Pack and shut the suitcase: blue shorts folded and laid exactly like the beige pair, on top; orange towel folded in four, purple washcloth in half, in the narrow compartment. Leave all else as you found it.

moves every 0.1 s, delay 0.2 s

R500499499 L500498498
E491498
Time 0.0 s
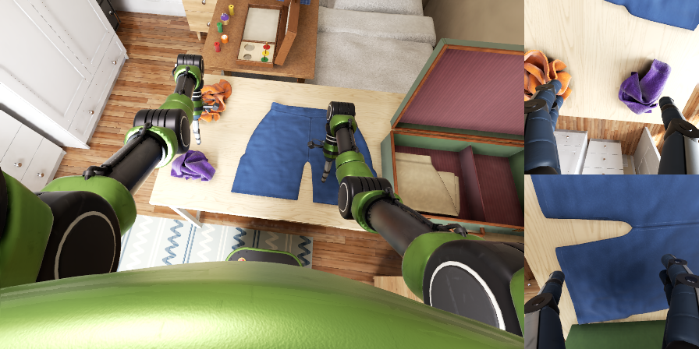C568 R560728353500600500512500599126t500425646i512574647m488574647e557642289 L441712387500600500488500401126t500575645i512426647m488426647e443624324 E506568

E467492
E434484
E399476
E373470
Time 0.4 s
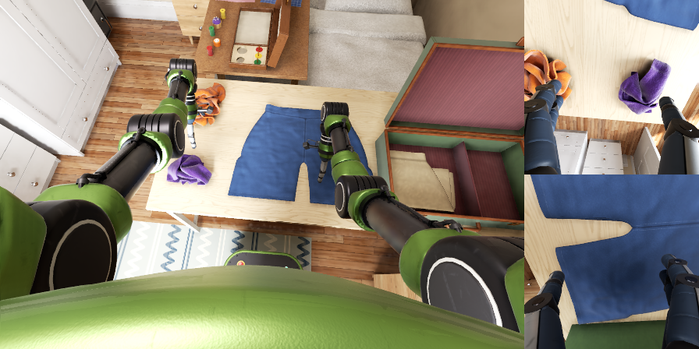C568 R553729357500600500505500600126t500425646i512574647m488574647e554642293 L431712383500600500495500400126t500575645i512426647m488426647e438624320 E502567

E361467
E364467
E382471
L502499498 E413479
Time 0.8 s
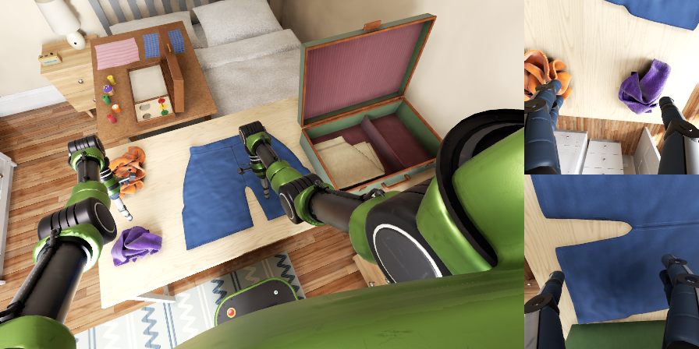C561 R487730367500600500457500590126t500425646i512574647m488574647e519644311 L368714331500600500543500410126t500575645i512426647m488426647e404626279 E474560

hold
hold
hold
hold
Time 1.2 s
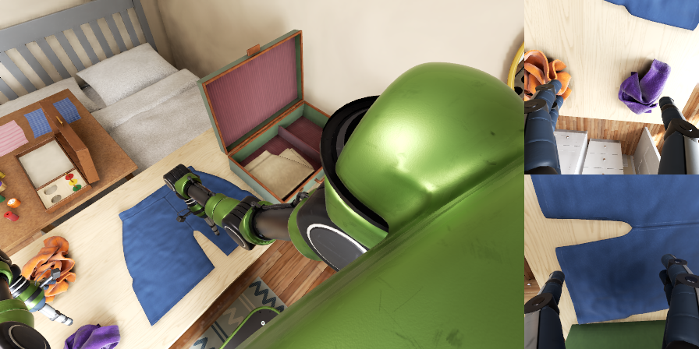C556 R441732353500600500428500569126t500425646i512574647m488574647e490646312 L342715278500600500572500431126t500575645i512426647m488426647e394627242 E453555

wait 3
R499500496501501501500t500506500i500494500m500494500 L501500498500498501500t500493500i500507500m500507500
R495501492502501501500t500512500i500488500m500488500 L499502497501495502500t500488500i500512500m500512500
R490502487504502502500t500511500i500489500m500489500 L498504495501492503500t500488500i500512500m500512500
R486503482505503502500t500511499i500490499m500490499 L496506493502489505500t500489500i500511500m500511500
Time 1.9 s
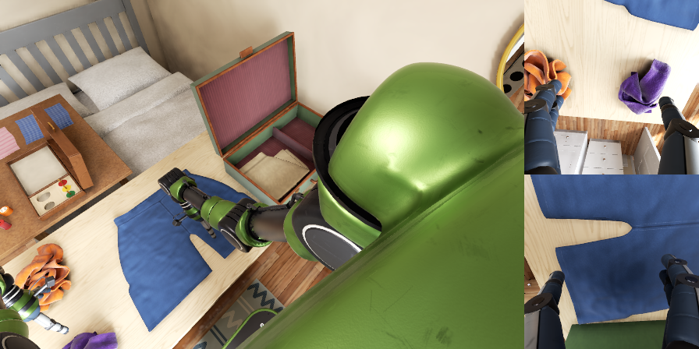C555 R439732352500600500427500568126t500426646i512572647m488572647e489646312 L341716276500600500574500432126t500574646i512428647m488428647e394627241 E452555

R483504476506505503500t500511499i500489499m500489499 L494508491502486506500t500489500i500511500m500511500
R481504471506506504500t500511500i500489500m500489500 L493510489503483507500t500489500i500511500m500511500
R480503468506506505500t500512500i500488500m500488500 L494510487503481506500t500489500i500511500m500511500
R481503466505507505500t500513500i500488500m500488500 L494510487503480506500t500489500i500511500m500511500
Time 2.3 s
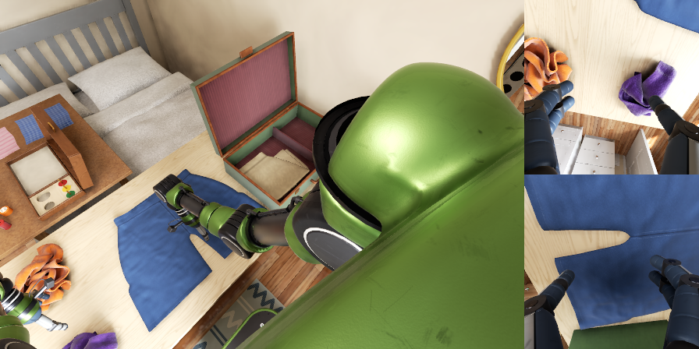C555 R435733347498600506429495570098t500442645i512557647m488557647e489647308 L340718274495600501581505441098t500558646i512443647m488443647e395630238 E452555

R482503465505507505500t500507500i500494500m500494500 L495509487502480506500t500498500i500502500m500502500
R483503464504507505500t500502500 L495509487502480506500t500488499i500509500m500509500
R485502463504507505500t500506500i500495500m500495500 L497508487502480505500t500496500i500504500m500504500
R487501463503508505500t500517498i500487499m500487499 L497508487503480504500t500499500i500501500m500501500
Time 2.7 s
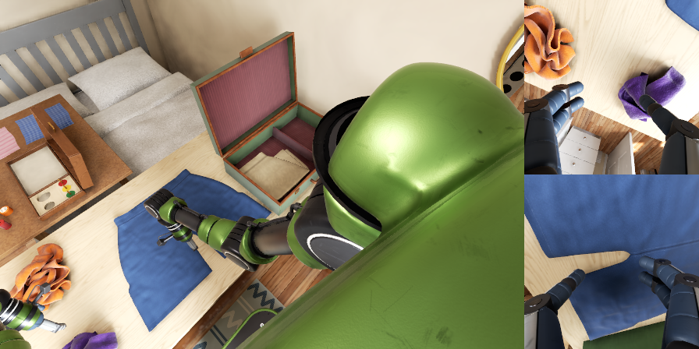C555 R427735337494599513435486575071t500456645i512544646m488544646e491650301 L337722270488599502591512461075t500546646i512455647m488455647e397634233 E452555

R489500462502508505500t500504500i500497500m500497500 L498507486503480504500t500501500i500501500m500501500
R490499462502508505500t500496500i500502500m500502500 L499506486503480504500
R492499461501508505500 L500506486503479503500
R494499460501508504500 L501505486503479503500
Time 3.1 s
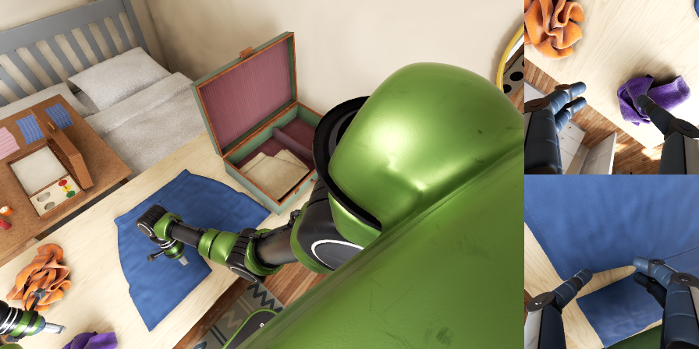C555 R422735325490598518443479580053t500466645i512536646m488536646e494653295 L335725266482598502597518484068t500543646i512458647m488458647e400638228 E452555

R496499460500508504500i500501500m500501500 L502505486503479502500
R497498460499508504500 L503504486502480502500
R499497460498508504500 L504504487502480501500
R501497459498509503500 L505503487503480501500
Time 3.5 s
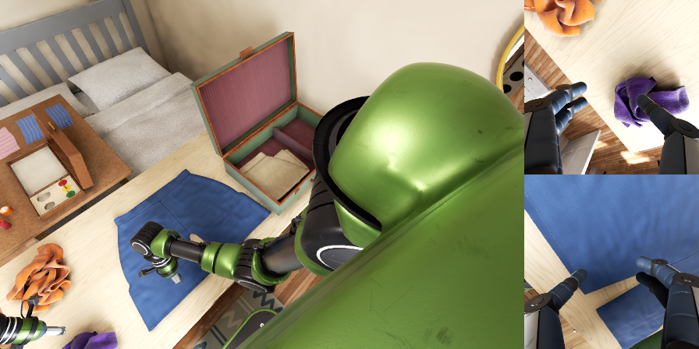C555 R419735312487597521452475584065t500458645i512541646m488541646e498655290 L334727261479598500597521509066t500542646i512459647m488459647e404643224 E452555

R503496459498509503500 L505503487503479500500
R504496458497509503500 L506502487503479500500
R506496458496508502500 L507501487503479499500
R508496458496508502500 L508501487504480499500
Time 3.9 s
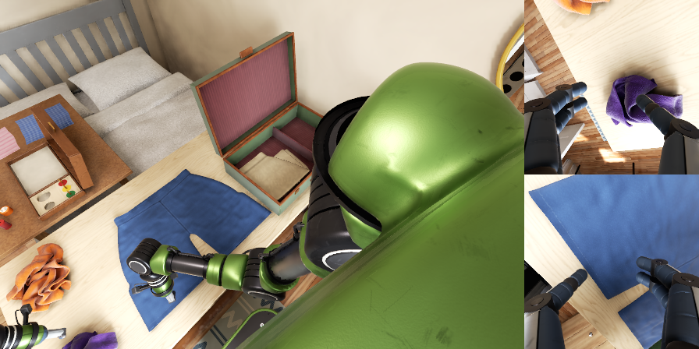C555 R418734298486597521462475589066t500458645i512541646m488541646e503656286 L335729257478598498592521532066t500542646i512459647m488459647e408646219 E452555

R509495458495508501500 L509501488504480499500
R511494458495508501500 L509500488504480498500
R512494458494509501500 L511500489504480498500
R515494458494509500500 L511499490504480497500
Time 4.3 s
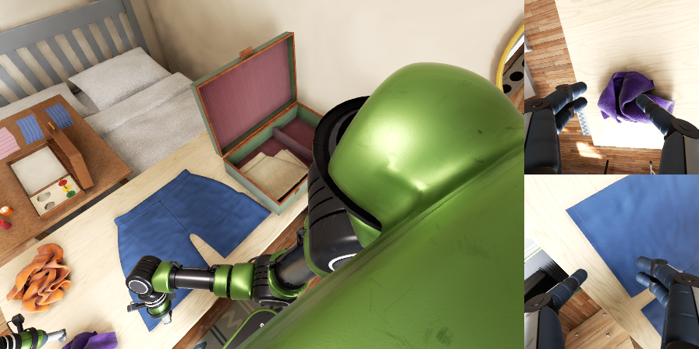C555 R420733284485597518471478593066t500458645i512541646m488541646e508658283 L337729253480598497582518554066t500542646i512459647m488459647e412650215 E452555

R516493458494508500500 L512499490504480497500
R518492459493508499500 L512497491504480496500
R519491459493508499500 L512497491505480496500
R521491460492508498500 L513496492505480496500
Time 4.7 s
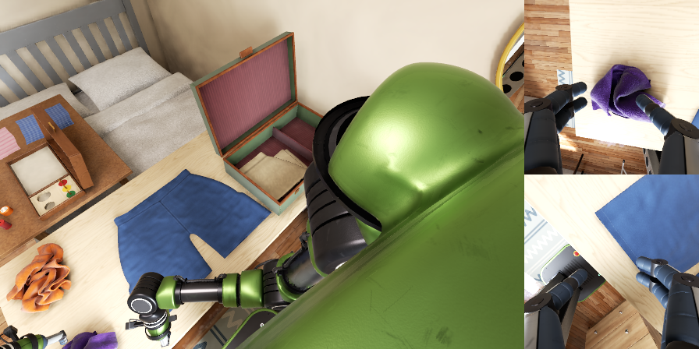C555 R424731269487598514481484597066t500458645i512541646m488541646e513659281 L340729249485599497567513573066t500542646i512459647m488459647e417652212 E452555

R520492464493507498500 L512496493505482496500
R519493469494506498500 L511496495504485496500
R515494477495504498500 L509497496503489497500
R511495483496503498500 L507498498502492498500
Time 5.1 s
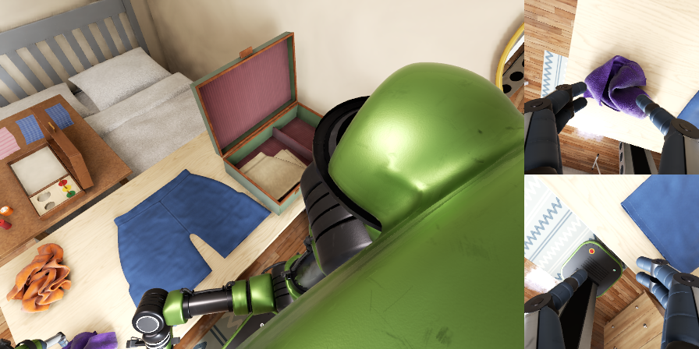C555 R430728255490599507490492599066t500458645i512541646m488541646e519660280 L344729247490600499549506587066t500542646i512459647m488459647e423655208 E452555

R507497490 L505498499
L503498500501498500500
R502499499 L502499500
hold
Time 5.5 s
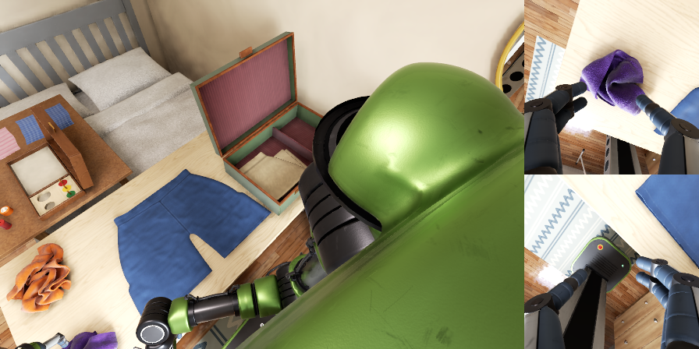C555 R433727249492600503494497600066t500458645i512541646m488541646e521660280 L346728246493600501540502592066t500542646i512459647m488459647e425656207 E452555

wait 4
R502499500 L502498500
hold
hold
L502499500
